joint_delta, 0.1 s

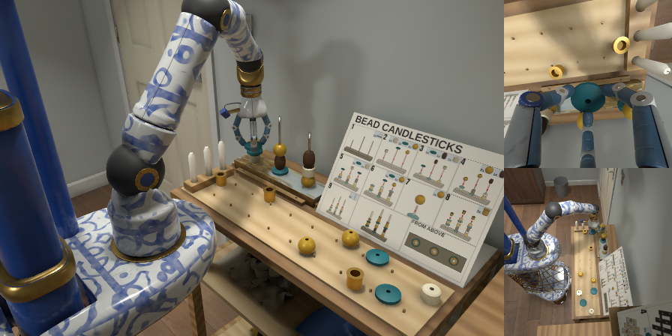R joints 5 31 32 99 -20 55 -17, 503 147 163, -1 -1 -100, 63 78 -1, 47, tips 0 -31 146, 28 16 146, -28 16 146. Torso joints 502. Base. Camera -252 -702 688, 58 66 -47, 74 -67 -4

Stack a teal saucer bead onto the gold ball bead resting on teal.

R436561492382485553535485t500508498i489494497m511494496
